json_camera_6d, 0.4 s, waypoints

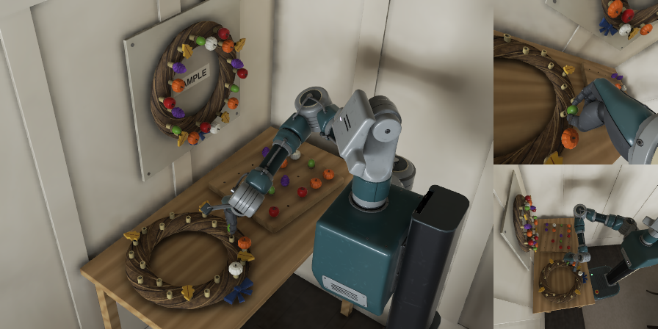R -46 176 1734, -1 77 64, -27 -62 74, 9, tips 15 29 124, 16 63 125, 6 44 66, -10 42 58, -22 41 53. Base. Camera 1317, 0 -78 -62
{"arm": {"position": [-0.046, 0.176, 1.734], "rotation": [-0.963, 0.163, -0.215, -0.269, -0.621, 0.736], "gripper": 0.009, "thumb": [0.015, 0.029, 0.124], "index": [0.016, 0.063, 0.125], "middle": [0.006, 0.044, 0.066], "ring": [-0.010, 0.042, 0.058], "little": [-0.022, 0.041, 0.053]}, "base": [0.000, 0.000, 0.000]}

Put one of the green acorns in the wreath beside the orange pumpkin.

{"arm": {"position": [-0.046, 0.184, 1.741], "rotation": [-0.963, 0.162, -0.216, -0.270, -0.621, 0.735], "gripper": 0.000, "thumb": [0.015, 0.035, 0.123], "index": [0.016, 0.058, 0.124], "middle": [0.006, 0.045, 0.066], "ring": [-0.010, 0.041, 0.059], "little": [-0.021, 0.041, 0.053]}, "base": [0.000, 0.000, 0.000]}
